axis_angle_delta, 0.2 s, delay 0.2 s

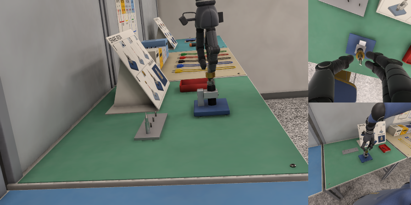R 533 -17 156, -1 0 -100, 40 -92 0, 33, tips 0 -28 177, 15 27 178, -15 27 178. Base. Camera 353 1046 337, 33 -91 -26, -95 -31 -11

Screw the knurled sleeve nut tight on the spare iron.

position: -0.1 0.0 -0.9; rotation: 0.01 0.00 1.00 30.1; gripper: 3.3; thumb: 0.0 0.0 0.0; index: 0.0 0.0 0.0; middle: 0.0 0.1 0.0
base: 0.0 0.0 0.0
